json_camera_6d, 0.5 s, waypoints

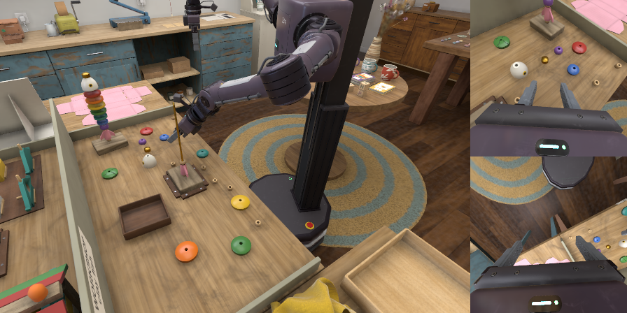R -175 -504 1162, -1 79 62, 12 61 -78, 110. L -231 -79 985, -69 46 56, 23 -60 77, 48. Camera 626, 0 -79 -61
{"right": {"position": [-0.175, -0.504, 1.162], "rotation": [0.992, -0.069, 0.103, 0.124, 0.615, -0.779], "gripper": 0.110}, "left": {"position": [-0.231, -0.079, 0.985], "rotation": [-0.689, -0.655, -0.309, 0.227, -0.601, 0.766], "gripper": 0.048}}

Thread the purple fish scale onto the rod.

{"right": {"position": [-0.174, -0.503, 1.162], "rotation": [0.992, -0.070, 0.102, 0.123, 0.615, -0.779], "gripper": 0.110}, "left": {"position": [-0.368, -0.094, 1.057], "rotation": [-0.688, -0.657, -0.308, 0.228, -0.599, 0.767], "gripper": 0.048}}
